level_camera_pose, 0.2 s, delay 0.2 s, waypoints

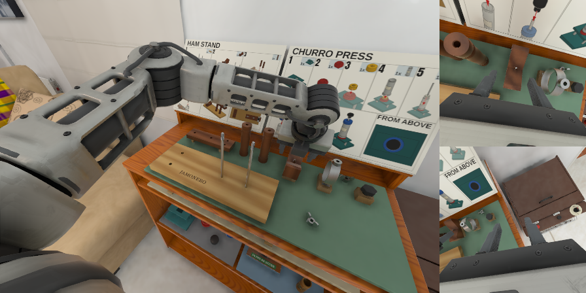R 458 165 128, 35 85 40, 75 0 -66, 50. L 222 313 360, 21 89 40, 89 0 -47, 66. Base. Camera 425, 0 62 78, 100 0 0
R615541282535585540575500434050 L556578340521589540589500453066 B500500500

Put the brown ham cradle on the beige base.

R615541282535585540576500434050 L558582341522589540588500452066 B500500499
